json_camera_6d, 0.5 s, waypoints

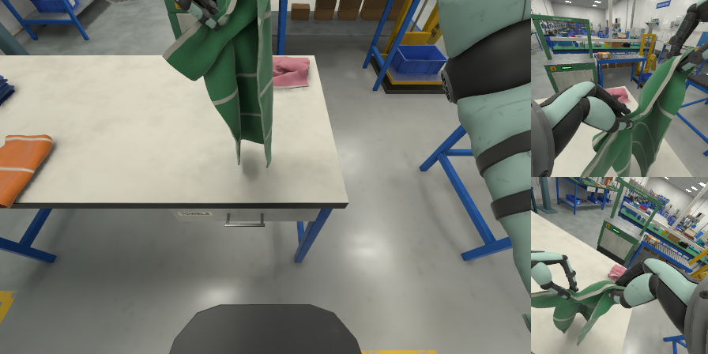R 4 -287 270, -34 52 78, 0 -83 56, 1, tips 15 34 103, 17 48 105, 3 47 105. L -80 -243 335, 74 37 56, 0 83 -55, 5, tips 12 -24 106, 20 -41 105, 4 -42 106. Base. Head 0 46. Camera 1306, 0 -55 -83
{"right": {"position": [0.004, -0.287, 0.270], "rotation": [-0.939, -0.191, -0.287, -0.002, -0.830, 0.558], "gripper": 0.001, "thumb": [0.015, 0.034, 0.103], "index": [0.017, 0.048, 0.105], "middle": [0.003, 0.047, 0.105]}, "left": {"position": [-0.080, -0.243, 0.335], "rotation": [0.668, -0.411, -0.620, 0.001, 0.834, -0.552], "gripper": 0.005, "thumb": [0.012, -0.024, 0.106], "index": [0.020, -0.041, 0.105], "middle": [0.004, -0.042, 0.106]}, "base": [0.000, 0.000, 0.000], "head": [0.000, 0.798]}

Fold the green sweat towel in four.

{"right": {"position": [0.004, -0.288, 0.269], "rotation": [-0.939, -0.191, -0.287, -0.002, -0.830, 0.558], "gripper": 0.000, "thumb": [0.014, 0.047, 0.098], "index": [0.017, 0.038, 0.101], "middle": [0.004, 0.042, 0.103]}, "left": {"position": [-0.080, -0.242, 0.335], "rotation": [0.668, -0.410, -0.621, -0.001, 0.834, -0.552], "gripper": 0.058, "thumb": [0.012, -0.003, 0.104], "index": [0.018, -0.075, 0.105], "middle": [0.003, -0.071, 0.106]}, "base": [0.000, 0.000, 0.000], "head": [0.000, 0.796]}
